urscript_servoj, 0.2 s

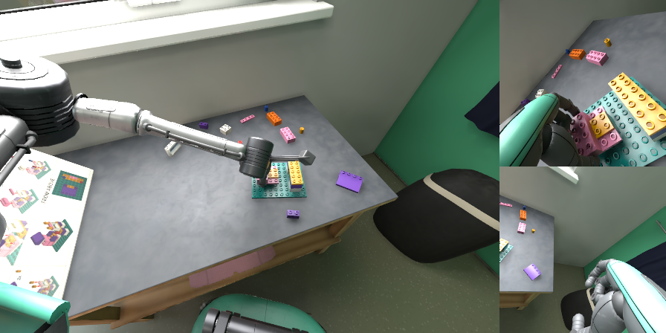R joints 62 113 -17 138 103 -71 40, 379 -298 356, 1 0 -100, 100 0 1, 28, tips 16 17 107, 16 76 108, 7 43 74, -10 40 66, -22 40 59. L joints 103 33 -116 113 41 -73 108, 507 71 40, 0 0 -100, -98 -20 0, 40, tips 15 -10 124, 15 -84 125, 7 -45 63, -10 -43 56, -22 -42 51. Torso joints 171. Base. Head 12 40. Camera 175 17 506, 59 16 -79, 20 -98 -5
servoj([1.0871, 1.9771, -0.2899, 2.4136, 1.8022, -1.2416, 0.7045]) # right
rq_move(182) # right
set_thumb([0.016, 0.017, 0.107]) # right
set_index([0.016, 0.076, 0.108]) # right
set_middle([0.007, 0.043, 0.074]) # right
set_ring([-0.010, 0.040, 0.066]) # right
set_little([-0.022, 0.040, 0.059]) # right
servoj([1.8051, 0.5696, -2.0295, 1.9736, 0.7155, -1.2820, 1.8818]) # left
rq_move(149) # left
set_thumb([0.015, -0.010, 0.124]) # left
set_index([0.015, -0.084, 0.125]) # left
set_middle([0.007, -0.045, 0.063]) # left
set_ring([-0.010, -0.043, 0.056]) # left
set_little([-0.022, -0.042, 0.051]) # left
set_torso([0.171])
set_base([0.000, 0.000, 0.0000])
set_head([0.2101, 0.6968])

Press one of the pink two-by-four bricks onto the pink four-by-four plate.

servoj([1.0861, 1.9767, -0.2897, 2.4138, 1.8015, -1.2416, 0.7049]) # right
rq_move(181) # right
set_thumb([0.015, 0.017, 0.107]) # right
servoj([1.8028, 0.5692, -2.0311, 1.9716, 0.7153, -1.2801, 1.8821]) # left
rq_move(146) # left
set_thumb([0.015, -0.009, 0.124]) # left
set_index([0.015, -0.086, 0.125]) # left
set_little([-0.021, -0.041, 0.052]) # left
set_base([0.000, 0.000, 0.0003])
